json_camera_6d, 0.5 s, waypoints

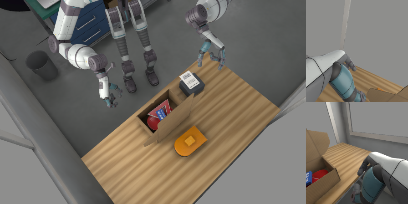R -202 -9 1279, 58 50 64, -36 87 -34, 17, tips 24 32 134, 25 84 136, 9 54 93. L 292 -188 1099, -12 92 38, -97 -19 14, 52, tips 21 -8 153, 21 -107 155, 9 -54 93. Base. Camera 1287, -5 -39 -92
{"right": {"position": [-0.202, -0.009, 1.279], "rotation": [0.728, 0.032, -0.685, -0.362, 0.866, -0.345], "gripper": 0.017, "thumb": [0.024, 0.032, 0.134], "index": [0.025, 0.084, 0.136], "middle": [0.009, 0.054, 0.093]}, "left": {"position": [0.292, -0.188, 1.099], "rotation": [-0.198, 0.354, -0.914, -0.973, -0.186, 0.138], "gripper": 0.052, "thumb": [0.021, -0.008, 0.153], "index": [0.021, -0.107, 0.155], "middle": [0.009, -0.054, 0.093]}, "base": [0.000, 0.000, 0.000]}

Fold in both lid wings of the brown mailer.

{"right": {"position": [-0.201, -0.008, 1.279], "rotation": [0.724, 0.040, -0.688, -0.373, 0.863, -0.342], "gripper": 0.017, "thumb": [0.024, 0.032, 0.134], "index": [0.025, 0.084, 0.136], "middle": [0.009, 0.054, 0.092]}, "left": {"position": [0.292, -0.188, 1.099], "rotation": [-0.197, 0.355, -0.914, -0.973, -0.185, 0.138], "gripper": 0.052, "thumb": [0.021, -0.008, 0.153], "index": [0.021, -0.107, 0.155], "middle": [0.009, -0.055, 0.092]}, "base": [0.000, -0.084, 0.123]}
